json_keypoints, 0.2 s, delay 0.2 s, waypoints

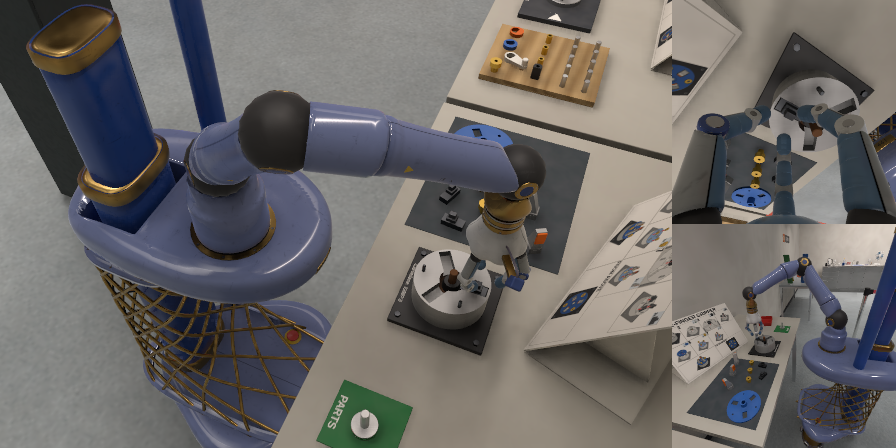R 522 45 953, 0 0 -100, -100 -2 0, 34, tips 0 -25 146, 22 13 147, -22 12 147. Base. Camera 550 -569 1817, -27 56 -78, 91 42 -2
{"arm": {"points": [522.0, 44.9, 1073.4, 549.2, 46.0, 953.4, 495.0, 44.9, 953.3], "thumb": [0.0, -25.3, 146.2], "index": [21.6, 13.0, 146.8], "middle": [-21.6, 12.3, 146.7]}, "base": [0.0, 0.0, 0.000]}

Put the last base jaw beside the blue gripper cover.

{"arm": {"points": [521.8, 43.1, 1058.1, 548.8, 43.9, 938.1, 495.0, 43.0, 938.0], "index": [21.7, 13.1, 146.8], "middle": [-22.2, 12.1, 146.4]}, "base": [0.2, -0.1, 0.000]}
